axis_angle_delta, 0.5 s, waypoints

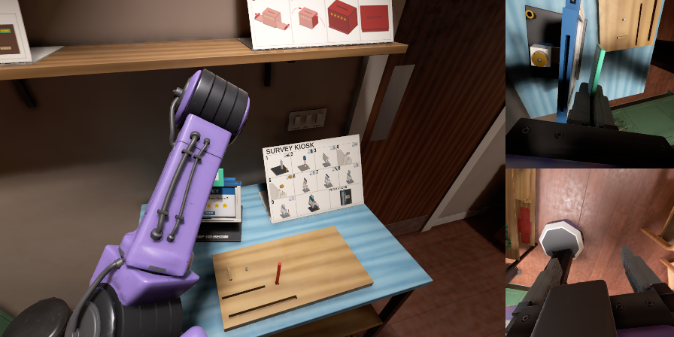R 344 -395 392, 0 0 -100, 0 -100 0, 94. L 366 603 283, -17 -18 -97, -64 -73 25, 8. Base. Head 49 37. Camera 107 65 746, 52 60 -60, 75 -66 0

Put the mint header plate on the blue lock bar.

right position: 0.0 0.0 0.0; rotation: -0.95 0.13 0.29 0.1
left position: 3.3 3.3 1.2; rotation: -0.01 -0.99 -0.16 0.6; gripper: 0.0
base: 0.0 0.0 0.0
